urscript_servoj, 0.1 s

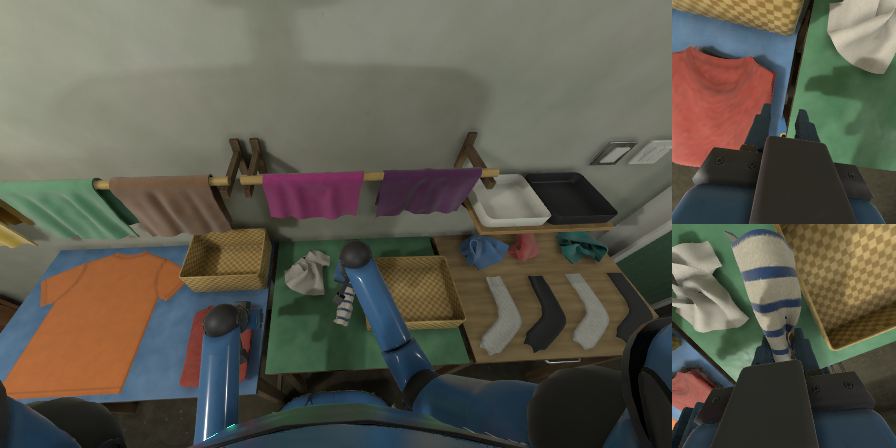R joints -23 5 105 -3 -105 42, 454 -69 925, 10 0 -99, -33 -94 -3, 30. L joints 5 -21 123 2 -82 -5, 380 233 897, 34 -1 -94, 0 -100 1, 37. Torso joints 765. Base. Head -3 52. Camera 106 -4 1684, 62 -3 -78, -5 -100 0
servoj([-0.3984, 0.0920, 1.8358, -0.0445, -1.8350, 0.7266]) # right
rq_move(174) # right
servoj([0.0848, -0.3627, 2.1439, 0.0344, -1.4358, -0.0829]) # left
rq_move(155) # left
set_torso([0.765])
set_base([0.000, 0.000, 0.0000])
set_head([-0.0526, 0.8998])

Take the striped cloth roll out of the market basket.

servoj([-0.4266, 0.1089, 1.8108, -0.0437, -1.8310, 0.8733]) # right
rq_move(188) # right
servoj([0.0857, -0.3628, 2.1438, 0.0351, -1.4355, -0.0838]) # left
rq_move(154) # left
set_base([0.000, 0.000, -0.0001])
